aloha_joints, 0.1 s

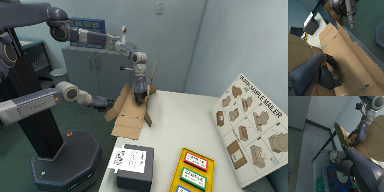R joints 69 64 -110 120 52 -46 8, 379 -103 811, 5 5 -100, 63 77 7, 0, tips 31 83 87, 27 146 94, 5 40 64, -10 38 59, -21 38 54. L joints 21 77 -89 62 91 -64 -54, 571 54 822, 15 23 -96, -2 97 23, 35, tips 15 -21 125, 23 -68 123, 6 -74 125, -10 -40 66, -22 -39 60. Torso joints 518. Base. Camera 625 -649 1319, -3 83 -56, 99 8 6
[0.359, 1.345, -1.555, 1.089, 1.596, -1.112, -0.945, 0.36, 0.015, -0.021, 0.125, 0.023, -0.068, 0.123, 0.006, -0.074, 0.125, -0.010, -0.040, 0.066, -0.022, -0.039, 0.060, 1.201, 1.120, -1.924, 2.095, 0.913, -0.809, 0.143, 0.00, 0.031, 0.083, 0.087, 0.027, 0.146, 0.094, 0.005, 0.040, 0.064, -0.010, 0.038, 0.059, -0.021, 0.038, 0.054, 0.518, 0.000, 0.000, 0.000]

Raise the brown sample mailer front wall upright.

[0.342, 1.323, -1.585, 1.060, 1.572, -1.099, -0.948, 0.56, 0.015, -0.021, 0.124, 0.027, -0.103, 0.123, 0.006, -0.077, 0.127, -0.010, -0.040, 0.066, -0.021, -0.039, 0.060, 1.056, 1.183, -1.794, 2.019, 1.036, -0.899, 0.156, 0.00, 0.032, 0.083, 0.088, 0.027, 0.144, 0.096, 0.005, 0.040, 0.064, -0.010, 0.038, 0.059, -0.021, 0.038, 0.054, 0.516, 0.000, 0.000, 0.000]
